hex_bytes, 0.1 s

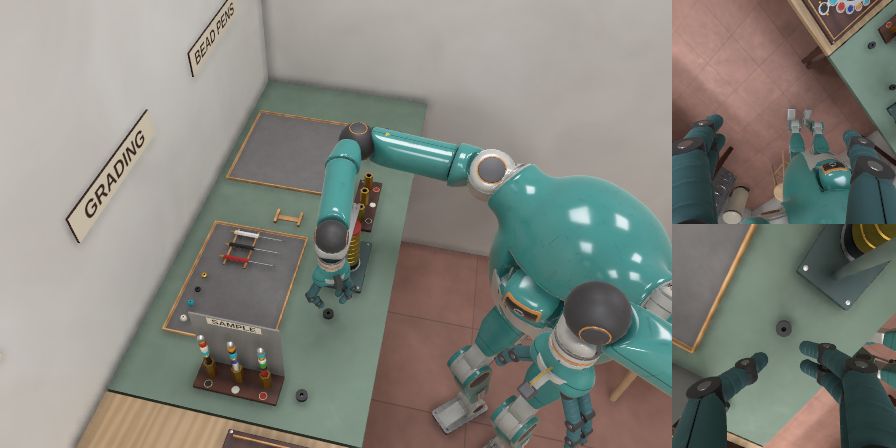R 4 1126 746, 0 100 0, 91 0 42, 34, tips 0 -26 145, 12 25 147, -12 25 147. L 309 777 345, 0 100 0, -54 0 84, 126, tips 0 75 145, 12 -74 147, -12 -74 147. Base. Camera 1222, 1 75 66, 100 -2 0

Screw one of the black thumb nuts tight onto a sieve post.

8197FE85F7EF7F67D2BA1800800800800800800800800800800800800800800800000800800800800800800800800800800800800
